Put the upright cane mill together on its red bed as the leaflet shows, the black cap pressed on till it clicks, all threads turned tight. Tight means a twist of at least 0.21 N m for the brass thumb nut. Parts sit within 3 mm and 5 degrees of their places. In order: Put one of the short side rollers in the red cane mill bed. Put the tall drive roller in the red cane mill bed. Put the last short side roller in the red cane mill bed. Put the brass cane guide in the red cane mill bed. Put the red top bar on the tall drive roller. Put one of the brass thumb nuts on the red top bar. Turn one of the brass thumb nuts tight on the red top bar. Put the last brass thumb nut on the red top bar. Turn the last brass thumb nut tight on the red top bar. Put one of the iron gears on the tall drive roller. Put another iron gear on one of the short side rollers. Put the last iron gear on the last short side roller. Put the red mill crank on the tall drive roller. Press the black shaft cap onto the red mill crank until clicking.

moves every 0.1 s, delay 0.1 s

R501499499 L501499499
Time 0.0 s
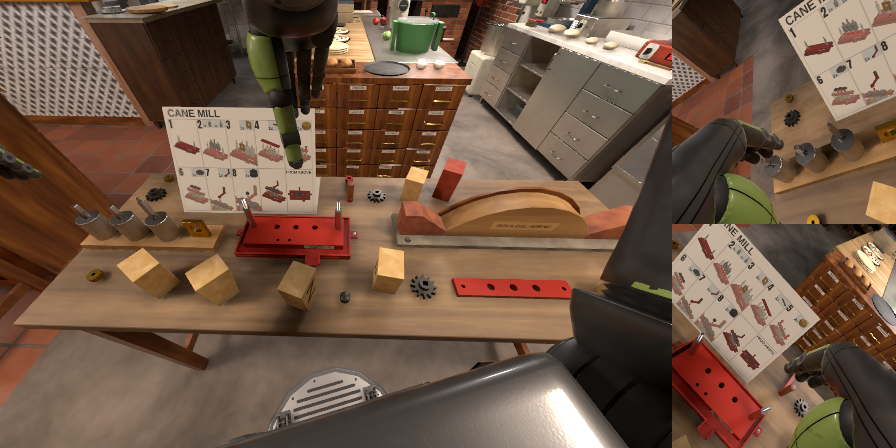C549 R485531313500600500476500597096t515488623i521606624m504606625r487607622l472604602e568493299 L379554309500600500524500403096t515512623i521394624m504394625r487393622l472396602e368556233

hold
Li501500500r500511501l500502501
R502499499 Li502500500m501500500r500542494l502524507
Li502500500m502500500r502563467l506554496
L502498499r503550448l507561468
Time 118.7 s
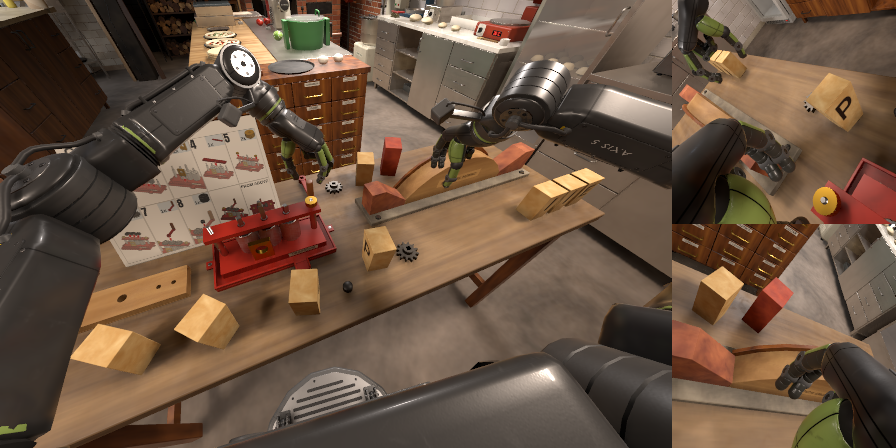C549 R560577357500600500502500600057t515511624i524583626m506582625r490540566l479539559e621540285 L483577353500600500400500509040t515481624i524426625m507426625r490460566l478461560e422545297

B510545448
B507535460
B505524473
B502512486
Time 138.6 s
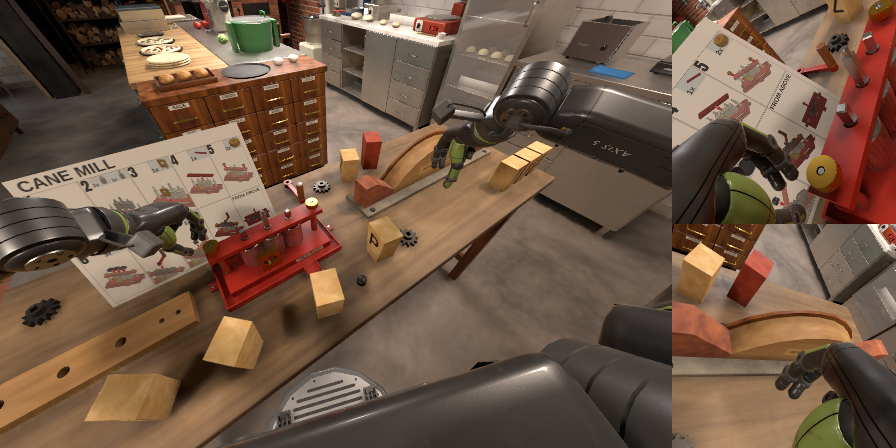C549 R561577357500600500502500600057t515511624i524583626m506582625r490540566l479539559e621540285 L426593316501599510485510402018t515469625i524435625m506437625r490460566l478461559e367548233

Lt500494500i500505500m500505500
Lt500494500i500505500m500505500
Lt500494500i500505500m500505500
Lt500494500i500505500m500505500
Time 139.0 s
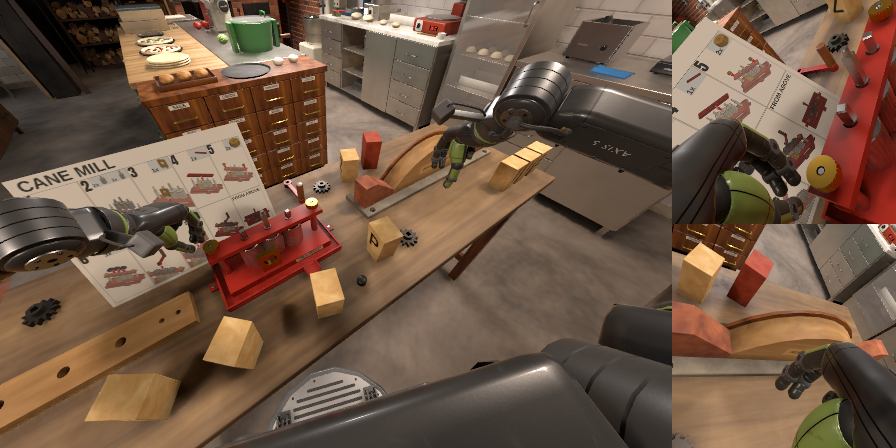C549 R561577357500600500502500600057t515511624i524583626m506582625r490540566l479539559e621540285 L426593316501599510485510402005t515462625i524441625m506443626r490460566l478461559e367548233

Li500505500m500505500
Li500505500m500504500
L502499499t500497498i499501499m500502499
L506499498t500492497i499503499m500504498r500500499l501500499
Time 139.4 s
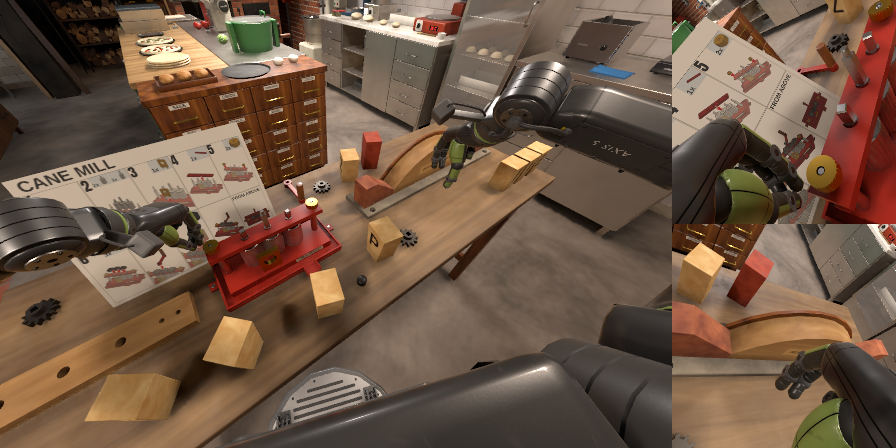C549 R561577357500600500502500600057t515511624i524583626m506582625r490540566l479539559e621540285 L426593316501599510485510402000t515458625i524447626m506448626r490460566l478461559e367548233

L510499501t500491497i499503499r500500497l501500497
L513499507t500495499i500502500m500502499
L516500510r500500497l500500498
L520500508500501499500r500499497l500499498e506495522
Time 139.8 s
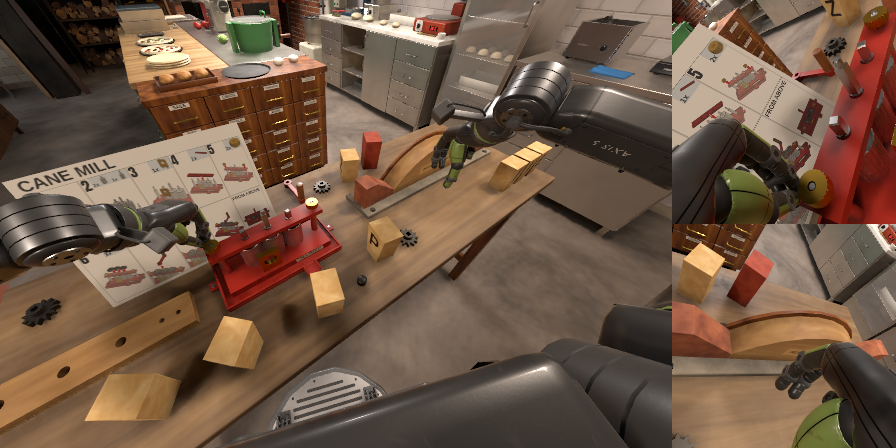C549 R561577357500600500502500600057t515511624i524583626m506582625r490540566l479539559e621540285 L430593318501599510485510402000t515457625i523448625m507448625r490460563l479461556e368548238

L521499503t501493498i499502499m499503499r500499498l500499499
L521499497t504489496i499504498m499507497r500499498l500499499
L520500491t504488495i499506497m499510495r500499498l500499498
L519501488r500499497
